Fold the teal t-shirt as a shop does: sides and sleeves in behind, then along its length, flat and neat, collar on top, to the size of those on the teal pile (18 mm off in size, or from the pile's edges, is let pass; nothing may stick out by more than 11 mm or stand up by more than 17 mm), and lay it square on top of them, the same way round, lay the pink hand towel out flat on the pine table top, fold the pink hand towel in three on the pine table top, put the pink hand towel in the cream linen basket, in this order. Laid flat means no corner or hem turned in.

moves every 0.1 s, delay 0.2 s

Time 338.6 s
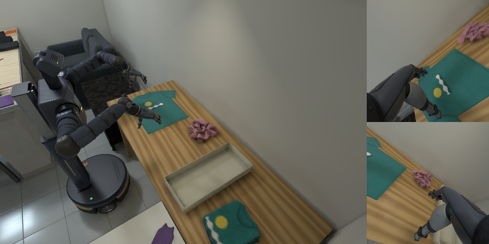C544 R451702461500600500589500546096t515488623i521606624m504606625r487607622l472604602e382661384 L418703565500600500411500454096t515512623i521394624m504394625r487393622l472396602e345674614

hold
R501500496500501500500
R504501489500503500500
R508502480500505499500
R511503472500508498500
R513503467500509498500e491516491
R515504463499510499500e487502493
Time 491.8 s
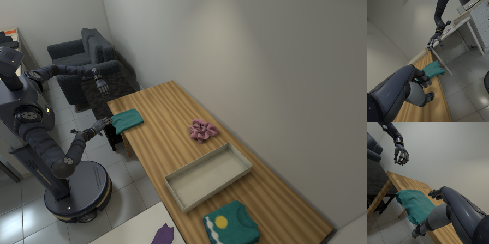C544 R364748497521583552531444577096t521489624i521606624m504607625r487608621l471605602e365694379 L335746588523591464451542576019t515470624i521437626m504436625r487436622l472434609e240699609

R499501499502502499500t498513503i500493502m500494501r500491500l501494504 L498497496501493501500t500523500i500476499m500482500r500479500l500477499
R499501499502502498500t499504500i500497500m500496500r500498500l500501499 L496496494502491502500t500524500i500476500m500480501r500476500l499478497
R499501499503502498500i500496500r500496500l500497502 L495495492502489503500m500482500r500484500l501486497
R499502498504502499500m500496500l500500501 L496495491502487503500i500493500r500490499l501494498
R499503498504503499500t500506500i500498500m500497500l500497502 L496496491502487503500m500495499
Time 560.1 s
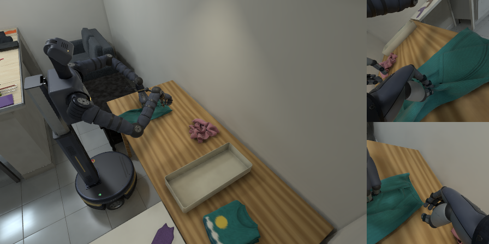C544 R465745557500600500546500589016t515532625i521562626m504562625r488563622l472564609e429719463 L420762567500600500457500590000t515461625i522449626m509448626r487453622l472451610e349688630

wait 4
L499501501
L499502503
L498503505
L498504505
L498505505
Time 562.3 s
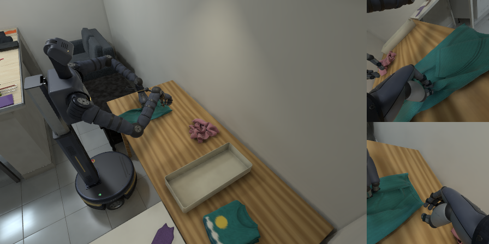C544 R465745557500600500546500589016t515532625i521562626m504562625r488563622l472564609e429719463 L418766571500600500457500590000t514461625i522448626m506447626r487450622l472448610e347690631

Lt501517501i500484499m499487500r501491499
Lt500507500i500493499m499494500r500495500l501496499
Li500499500m500497501r500496500
Lt500499500
L500499500m500501500
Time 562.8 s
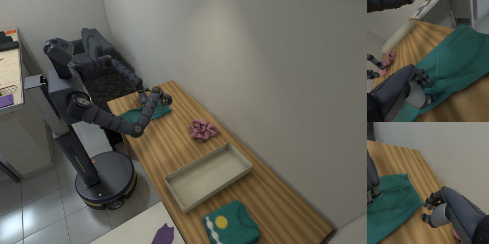C544 R465745557500600500546500589016t515532625i521562626m504562625r488563622l472564609e429719463 L418766571500600500457500590031t515476624i521429625m504431625r488432621l472430609e347690631

L500498500
L500497500
L500497500
L500497500
L500496500
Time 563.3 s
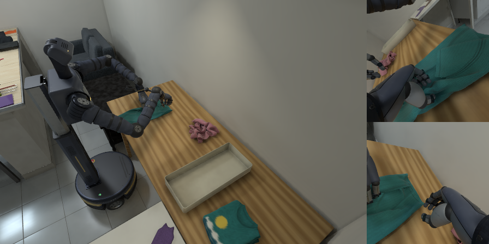C544 R465745557500600500546500589016t515532625i521562626m504562625r488563622l472564609e429719463 L418765571500600500457500590030t515475624i521431626m504431625r487431622l472429609e347690631

L500493500
L499492499
L499495499
L500498500
hold
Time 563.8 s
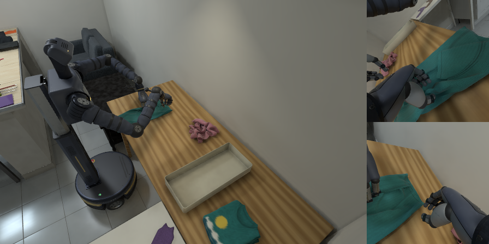C544 R465745557500600500546500589016t515532625i521562626m504562625r488563622l472564609e429719463 L418762571500600500457500590030t515475624i521431626m504431625r487431622l472429609e346688632

hold
L500494501
L501487502
L502481504e500488502
L503478505500499500500
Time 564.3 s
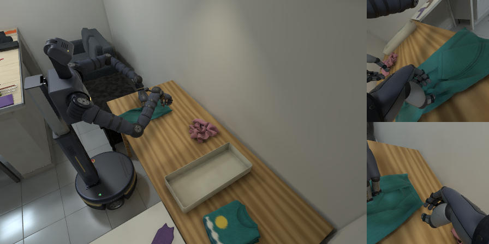C544 R465745557500600500546500589016t515532625i521562626m504562625r488563622l472564609e429719463 L418760571500600500457500590030t515475624i521431626m504431625r487431622l472429609e346688632

L504482506500495500500
L505487508500490500500
L506490509500487500500
L506491509500486500500
L505492510500486500500
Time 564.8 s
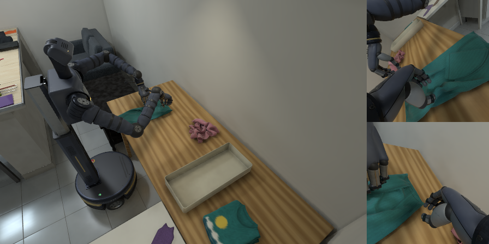C544 R465745557500600500546500589016t515532625i521562626m504562625r488563622l472564609e429719463 L420751575500600500447500585030t515475624i521431626m504431625r487431622l472429609e344682634

L506493510500485500500e495489503
L506494511500485500500e497487502
L506494511500486500500
L507495512500486500500
L507495513500485500500
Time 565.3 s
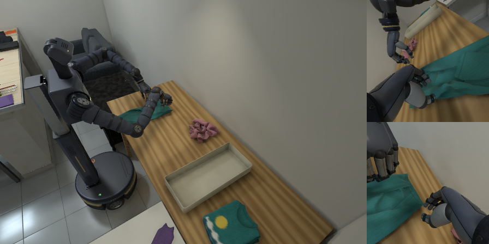C544 R465745557500600500546500589016t515532625i521562626m504562625r488563622l472564609e429719463 L424747581500600500426500567030t515475624i521431626m504431625r487431622l472429609e342676635

L507495513500485499500
L507497513500486500500
L507498515500486500500
L508498515500486500500e499492500
L508498514500487500500e502495499
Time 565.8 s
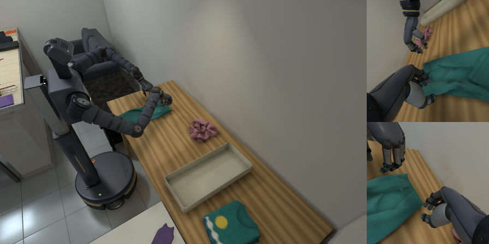C544 R465745557500600500546500589016t515532625i521562626m504562625r488563622l472564609e429719463 L428745588500600499410500544030t515475624i521431626m504431625r487431622l472429609e340672636

L507498513501488500500e500497500
L505500511501490500500
L503500507500494500500
L502499503500497500500
hold
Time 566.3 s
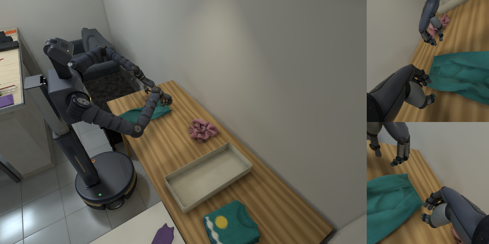C544 R465745557500600500546500589016t515532625i521562626m504562625r488563622l472564609e429719463 L431744595500600500403500523030t515475624i521431626m504431625r487431622l472429609e340670636

L500500500
hold
R500500501t500496500i500504500m500504500r500503500l501504500 L501500500m500499500l500499500
R500501505t500493500i500507500m500507500r500507500l501508500 L507501499500498500500
R499502510l500507500 L514502499500496500500
R499505516500499500500t500496500m500504500 L521505499500495500500
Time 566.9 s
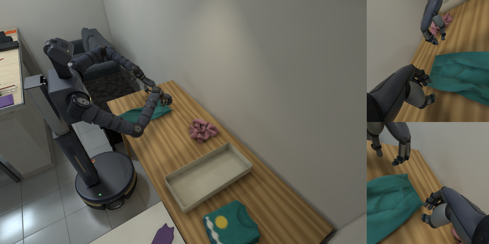C544 R465745558500600500546500589019t515530625i521564626m504564625r488564622l472566609e429719463 L432744596500600500402500521030t515475624i521431626m504431625r487431622l472429609e341670636

R500509519 L525509498500493500500
R501513520500499500500 L526513499500492500500
R501515518500498500500 L525515500500491499500
R502517514 L520517500500491499500
R503519509 L514519501501492500500e515510489
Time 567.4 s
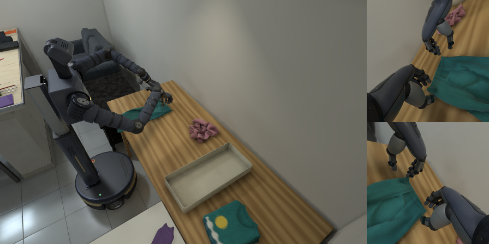C544 R465750567500600500544500590030t515525625i522569626m504570625r487570622l472572609e428719471 L445749595499600499400499509030t515475624i521431626m504430625r487431622l472428609e351673631

R503521505 L508521502501495500500e510510492
R503521503501499500500 L505520503e505510495
R502518501 L502518503
R501515501 L501515501
R500508500 L500508499
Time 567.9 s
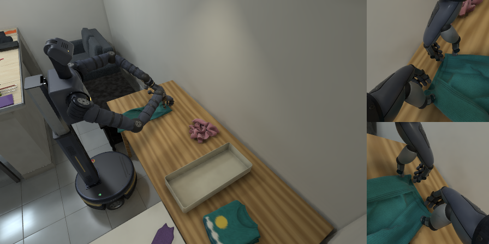C544 R466761571500600500543500590030t515525625i522569626m504570625r487570622l472572609e425722476 L451761596499600500400499499030t515475624i521431626m504430625r487431622l472428609e358681625

R500502500
hold
hold
R500502500 L500503501
R500505500 L500506501
R500507500 L500507500
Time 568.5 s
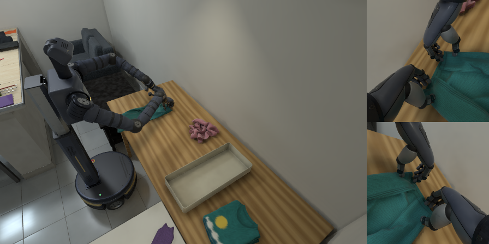C544 R466764571500600500543500590030t515525625i522569626m504570625r487570622l472572609e425723476 L451763596500600500400500499030t515475624i521431626m504430625r487431622l472428609e359682625

R500507500 L500507499
R499507500 L499507499
R499506500 L499506500
R500504500 L500504501
hold
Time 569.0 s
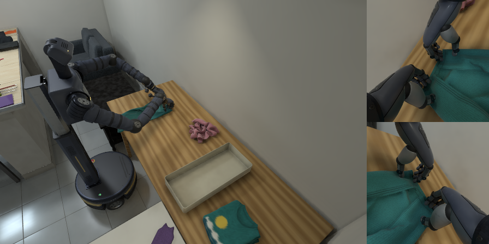C544 R466767571500600500543500590030t515525625i522569626m504570625r487570622l472572609e424724477 L451767596500600500400500499030t515475624i521431626m504430625r487431622l472428609e359685624

Ri499501500
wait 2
R500502499 L500501500
R500503499 L500502500
Rt501500500
L500501500t500501500
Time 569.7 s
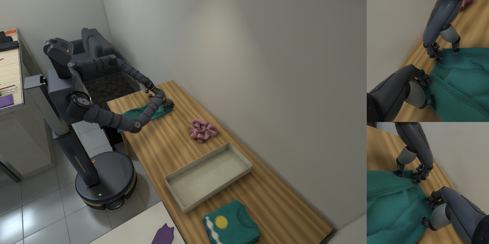C544 R466768571500600501543499590030t515524625i521569625m504569625r487570622l472572609e424724477 L451768596500600500400500499030t515475624i521431626m504430625r487431622l472428609e359685624

L500502500
R500504500i501501500
L500502500
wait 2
Rt501505500i500497500m500496500r500495500l500496500 Lt500497501i500506500m500504500r500504500l500504500
Ri500496500r500494500l500495500 Lt500496500m500505500r500505500l500505500
Rt500506500i500496500m500495500r500494499l500495500 L500503500t500495500i500507500m500505500r500505500l500505500
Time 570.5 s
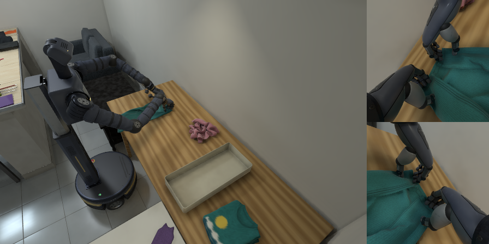C544 R467768571500600501543499590030t515524624i521569625m504569625r487570622l472572609e424724477 L451768596500600500400500499030t515476624i521431626m504430625r487431622l472428609e359686624

Rt500505500i500495500m500495500r500494499l500495500 Lt500494500i500507500m500505500r500505500l500505500
Rt500505500i500495500m500495500r500494500l500495500 Li500507499m500505500r500505500l500505500
Rt500506500i500495500m500495500l501495500 Lt500495500i500508499m500505500r500505500l500505500
Rt500506499i500495500m500495500r500495500l501495500 Lt500494500i500508500m500505500r500505500l500505500
Rt500507499i500494500m500495500r500494500l500495500 Lt500493500i500506500m500505500r500505500l500505500
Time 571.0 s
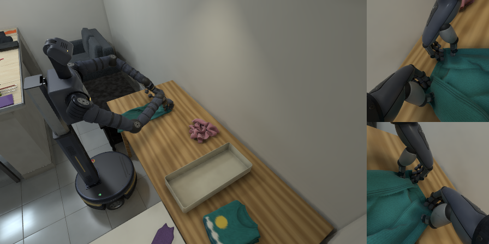C544 R466768572500600501543499590019t515529625i521564625m504563625r487561621l472564609e424724477 L451768596500600500400500499017t515471625i521439626m504438625r487438622l472436609e359686624

Rt500507499i500494500m500495500l500495500 Lt500493499i500508499m500506500r500505500l501505500
Ri500493500m500495500r500495500l500495500 L500503501t500492499i500509498m500506500r500505500l501505500
Rt500505500i500493500m500495500r500494500l500495500 Lt500492499m500506500r500505500l500505500
R501505498t500505500i499492499m500494500r500494500l500495500 Li499506498m500506499r500506500l500505500
Rt500506500i499491498m500494500l500495500 Lt500498499m500506499r500506500l500505500
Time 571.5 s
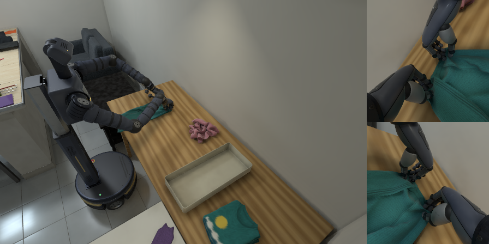C544 R466768572500600501543499591006t515536625i522557626m504556626r487553622l472557609e424724477 L451768596500600500400500499003t515465625i522448626m504446626r487446622l473444609e359686624

R501505498t500503499m500493499l500496500 Lt502482494i498511496m501505498l500504500
Rt500512497i500492498m501496498 Lt504468486i497518492m501507496
Rt502527490i498485494m501492496 L501503500t506458477i497523488m501509494
Rt504540480i497478489m501489493
R501504498t505543476i498475488m501487493 Lt506466480i497518490
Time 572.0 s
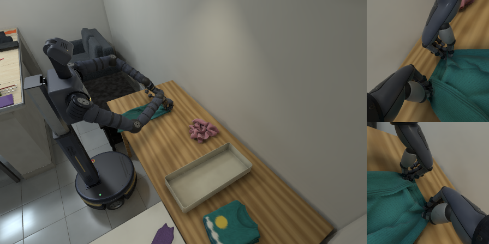C544 R466767572500600501542499591002t515535626i521552626m504552627r487548622l472550609e424724477 L451768596500600500400500499000t514462625i522451625m504451625r487453622l472451609e359686624

L500503501
hold
R500505499 L500503501m503511494
Rt505542477
hold
L500504501
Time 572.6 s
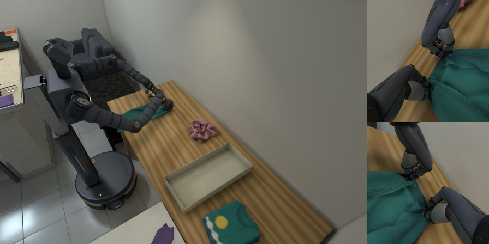C544 R466768572500600501543499590000t515537625i521552626m505552626r487548622l472549609e424724477 L451768596500600500400500499000t512453622i521456623m502450625r487453622l472451609e359686624

hold
hold
L500503501
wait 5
L500504501
hold
hold
R500502498 L500499501
R499497498 L499495501
R498492497499501500500 L498489500
R497485496499501500500 L496483498
R495481495499500500500 L494479496
R493481495 L492479495
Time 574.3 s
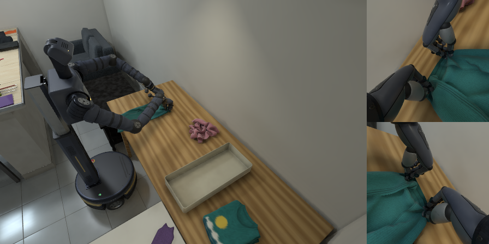C544 R466766571500600500543500590000t516537625i521551626m505552626r487548622l472549609e424724476 L450766596499600500400499499000t512453622i521456623m502450625r487453622l472451609e358685625

R490482494 L490481494
R488482492 L488482493
R486482491 L486483491
R486483491 L486483490499500500500e492487506
R486484491 L486483491
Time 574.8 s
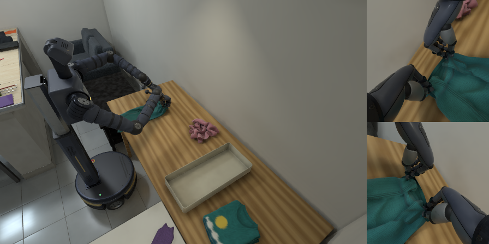C544 R461756568500600499543500590000t516537625i521552626m505552626r487547622l472549609e426723472 L445755593500600500400500499000t512453622i521456623m502450625r487453622l472451609e354679628

R486484491 L486484491
R485485491 L485486491
R485485491 L485486491
R485486491 L485485490
R484486490 L485486490
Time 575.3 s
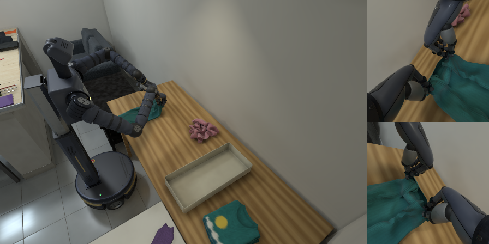C544 R453747562500600500543500590000t516537625i521552626m505552626r487547622l472549609e426722466 L437746588500600499400500499000t512453622i521456623m502450625r487453622l472451609e349673632

R485488490 L485488490
R487490492 L487489492
R490492494 L490492494
R493494496 L492495495
R496497497 Le499495500
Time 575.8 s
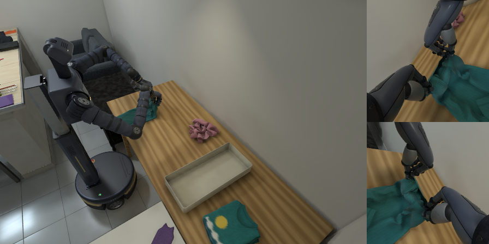C544 R445739557500600499543500590000t516538625i521552626m505552626r487547622l472549609e427722462 L429739583500600500400500499000t512453622i521456623m502450625r487453622l472451609e345670634

L499499499
R500500500
hold
hold
hold
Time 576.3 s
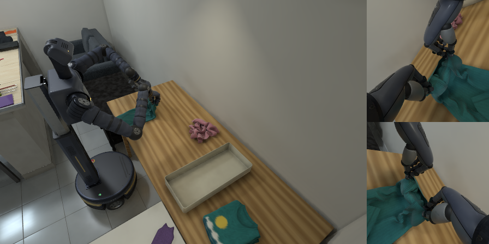C544 R443738556500600499543501590000t516538625i521552626m505552626r487547622l472549609e427723461 L427737581500600499400500499000t512453622i521456623m502450625r487453622l472451609e344668634

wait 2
B494500500
B481500500
R498498499500500500500 B467500500
B456500500
B447500501
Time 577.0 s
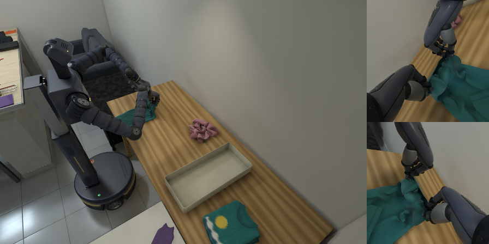C544 R441739555499600499543501590000t516538625i521552626m505552626r487547622l472549609e424723460 L425738580499600499400499499000t512453622i521456623m502450625r487453622l472451609e341668632

B442500501
B441500500
B443500500
B449500500
B458500501
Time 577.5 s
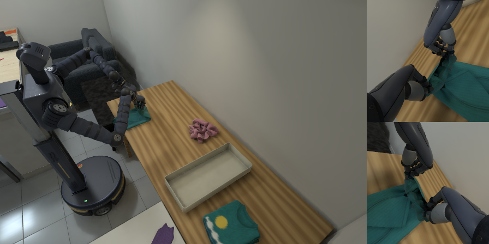C544 R411738539500600499543501590000t516538625i521552626m505552626r487547622l472549609e393723444 L395737565500600499400500499000t512453622i521456623m502450625r487453622l472451609e310668616

B470500500
B484500500
hold
hold
hold
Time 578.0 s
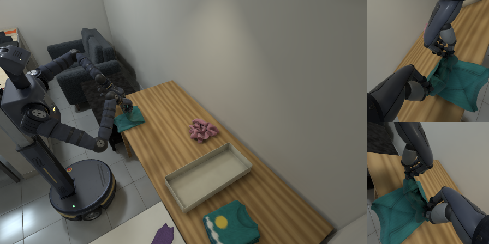C544 R396737531500600499543500590000t516538625i521552626m505552626r487547622l472549609e380723437 L380737557500600500400500499000t512453622i521456623m502450625r487453622l472451609e297669609

hold
hold
hold
hold
R503498498 L503498498
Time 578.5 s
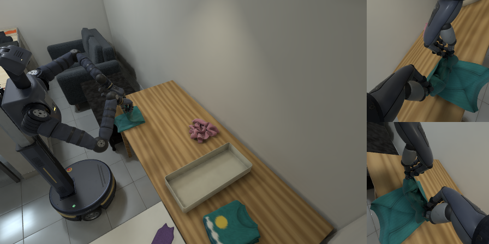C544 R396738531500600499543501590000t516538625i521552626m505552626r487547622l472549609e380723437 L380737557500600499400500499000t512453622i521456623m502450625r487453622l472451609e297669609

R505495495 L505495495
R507493492 L508493491
R509493491 L509493489
R508494492501500500500 L508495491501500500500
R505497494 L505498493
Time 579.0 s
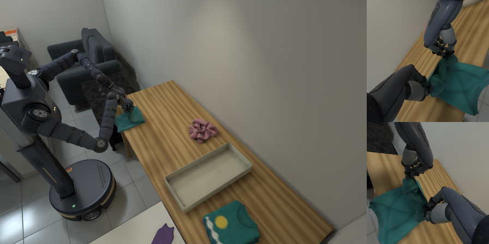C544 R399736530500600499543501590000t516538625i521552626m505552626r487547622l472549609e381722436 L383736555500600499400500499000t512453622i521457623m502450625r487453622l472451609e300668608

R500502495 L500502495
R495506496 L496507495
R492511495 L493512495
R491515494 L491515494
R491516494500500499500 L490516494
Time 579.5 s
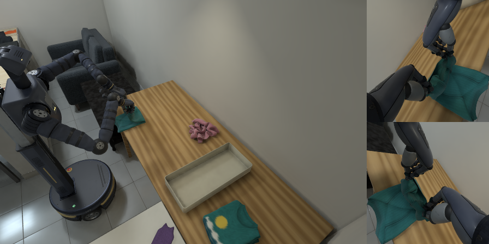C544 R400736526500600500543500590000t516538625i521552626m505552626r487547622l472549609e381722432 L384736551500600500400500499000t512453622i521457623m502450625r487453622l472451609e303668606

R490516495 L490515495500500499500
R491515496501500499500 L490515496501500498500e499506501
R492514496501500499500 L491514497e500507501
R492514496501500498500e495504495 L492514496501500499500e499510501
R491514497501500498500e493508492 L492514496501500498500
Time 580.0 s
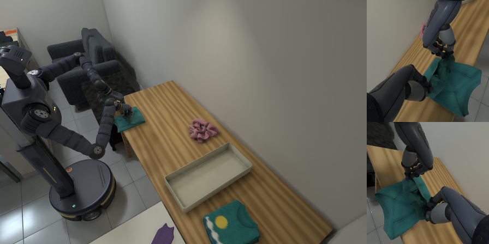C544 R395744524501600501543499590000t516538625i521552626m505552626r487547622l472549609e377726427 L379744548501600501400501498000t512453622i521457623m502450625r487453622l472451609e303673607

R492513497501500498500 L492514497501500498500
R492513497501500498500t505542477 L492514497501500498500
R492514496502500498500 L492514497501500498500
R492514496502500498500 L492514496502500498500
R493513497501500498500 L493513496502500498500
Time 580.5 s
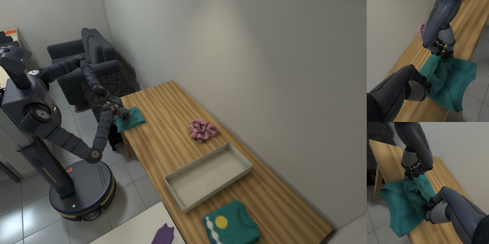C544 R391752522505600503543496590000t516538625i521552626m505552626r487547622l472549609e373730422 L375752547505600503400505499000t512453622i521457623m502450625r487453622l472451609e302679607

R494511497501500498500 L494511497501500498500
R495509498 L495509498501500498500
R496506498501500499500 L496506498
R498503499
hold
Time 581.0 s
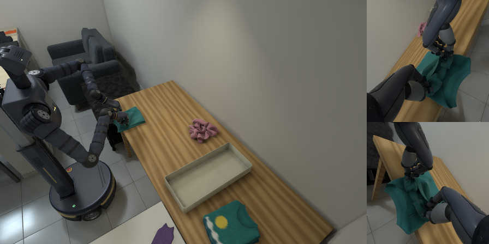C544 R387759520508600505543492590000t516538625i521552626m505552626r487547622l472549609e368733418 L372759545508599506400509499000t512453622i521457623m502450625r487453622l472451609e301686607

L500500500
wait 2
L500501500
R500503499 L499503500
R500506499 L499506500e501501499
R499506499 L498506499
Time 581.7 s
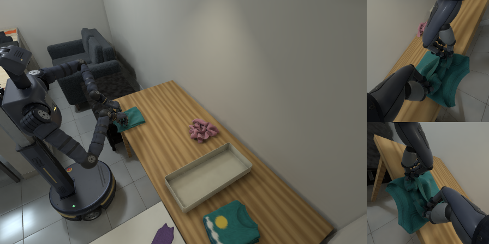C544 R387760520509599506543491590000t516538625i521552626m505552626r487547622l472549609e368734417 L371760545509599506400509499000t512453622i521457623m502450625r487453622l472451609e301687607

R498504499 L498505499
R499503499 L499503499
hold
R500500500
hold
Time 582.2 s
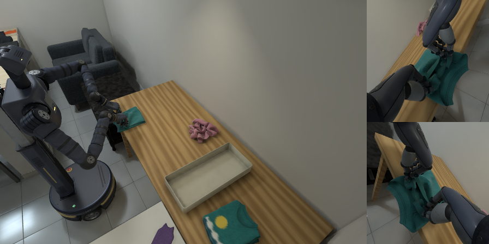C544 R386762519509599506543491590000t516538625i521552626m505552626r487547622l472549609e367734416 L370762544509599506400509499000t512453622i521457623m502450625r487453622l472451609e301688606

Lt508469482
Rt503532484i498483492m500493495r500504500l499504501 Lt507479489i499509495m503506496r500495500l499496501
Rt501509495i500500498m499506498r499514501l499510501 Lt504502499i501491501m502494499r500490500l500491501
Rt499489499i499512500m499512500r499518501l500517500 Lt503521503i501479502m501486500r500480500l500480500
Rt498485499i497514499m500513499r500519501l501518500 Lt504525503m500484501r500485500l500483500
Rt499483501i498517499m500513500r501510499l501511499 Lt505522504i500486502m501487501l501491499
Rt500492501i499509500m500506500l501506499 Lt501508500i500491500r500495500l501495499
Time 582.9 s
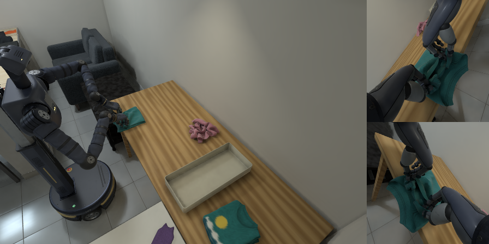C544 R386762519509599506543491590010t516535624i522558626m504561625r486562623l471562610e367734416 L370762544509599506400509499004t513462623i521444624m503440625r487439622l472437610e302688606

Rt500499500i500503500 Lt500501500r500496500
Li500496500
hold
hold
hold
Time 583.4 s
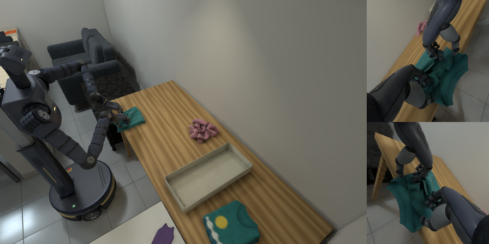C544 R386762519509599506543491590030t515524624i521569625m504569625r488569622l473571609e367734416 L370762544509599506400509499029t515475625i521432625m504431625r487430622l472429609e301688606

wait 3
R499499499 L499499499
R497499498 L498499499
R496499498 L497498498
R496498498 L496498497
R497495498 L496496498
R498493499 L497493499
R500489500499500501500 L500489500
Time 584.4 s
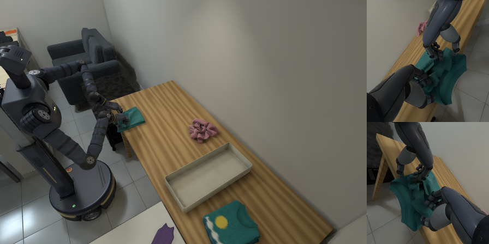C544 R385761519509599506543491590030t515524624i521569625m504569625r488569622l473571609e366734416 L369762543509599506400509499029t515475625i521432625m504431625r487430622l472429609e301688606

R502485501498500502500 L502486501499500501500
R505482504498500502500 L505482503498500503500
R508481506498500503500 L509480506498500504500e502479501
R514482508497500505500 L514482509497500505500e502478501
R519483511497500505500 L518484511497501505500e502481500
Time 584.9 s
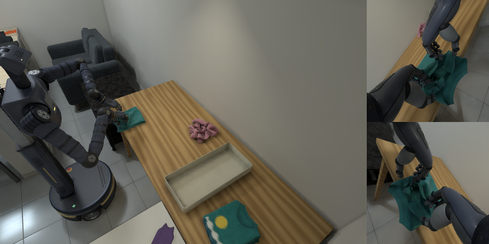C544 R386755519507600504543494590030t515524624i521569625m504569625r488569622l473571609e369732418 L370755544507600504400507499029t515475625i521432625m504431625r487430622l472429609e301683607

R520487513498500504500 L520487512498500503500e502485500
R518492512 L518491512
R511496507 L511496507
L504498502
hold
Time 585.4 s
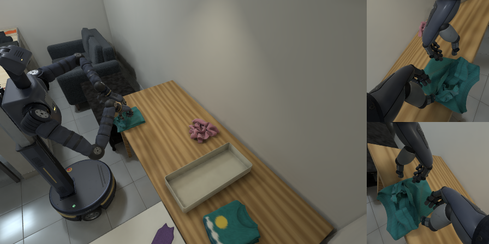C544 R395747525499600500543501590030t515524624i521569625m504569625r488569622l473571609e376727428 L379747550500600500400500499029t515475625i521432625m504431625r487430622l472429609e302674607

hold
hold
R503501502 L502502502
R506503504 L505503504
R508504505 L509505505
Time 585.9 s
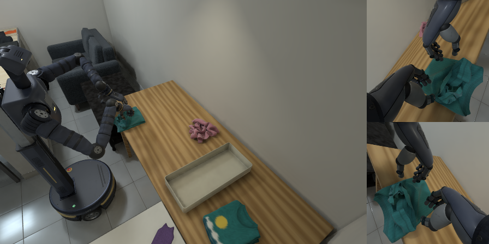C544 R396747525500600500543500590030t515524624i521569625m504569625r488569622l473571609e377727429 L380747550500600500400500499029t515475625i521432625m504431625r487430622l472429609e302674607

R510506506 L511506506
R511508507 L511508507
R511510507 L510510507
R509512505 L508512505
R506513504 L506513504
